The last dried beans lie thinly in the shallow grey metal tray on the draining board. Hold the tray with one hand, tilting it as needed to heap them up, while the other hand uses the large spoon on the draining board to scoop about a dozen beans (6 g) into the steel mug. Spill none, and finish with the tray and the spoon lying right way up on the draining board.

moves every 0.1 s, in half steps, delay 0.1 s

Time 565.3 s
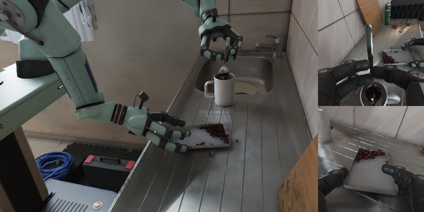C528 R500614415591541500504490401086t500440676i515532676m485565678e426506375 L543575463512545412401507490000t500511659i515489661m485492660e456490527

L496498524470494499500
L495498518477496498500
L495500512484496499500
hold
L496500502497500499500
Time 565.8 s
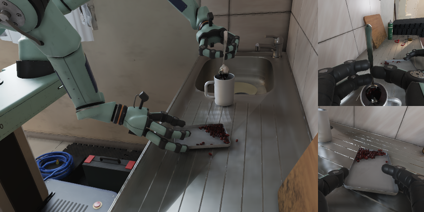C528 R500614415591541500504490401086t500440676i515532676m485565678e426506375 L543575467516528405401505485000t500511659i515489661m485492660e457496535

hold
hold
hold
hold
hold
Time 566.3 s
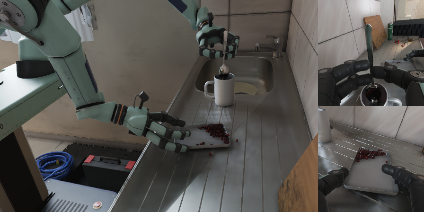C528 R500614415591541500504490401086t500440676i515532676m485565678e426506375 L543575467516528405401505485000t500511659i515489661m485492660e457496535

hold
hold
hold
hold
hold
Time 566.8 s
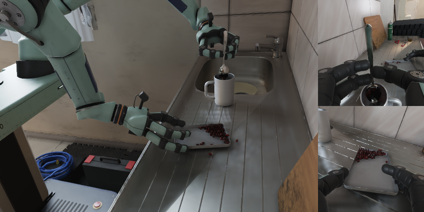C528 R500614415591541500504490401086t500440676i515532676m485565678e426506375 L543575467516528405401505485000t500511659i515489661m485492660e457496535

hold
hold
hold
hold
hold
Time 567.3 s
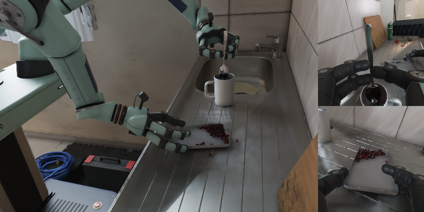C528 R500614415591541500504490401086t500440676i515532676m485565678e426506375 L543575467516528405401505485000t500511659i515489661m485492660e457496535

hold
hold
hold
hold
hold
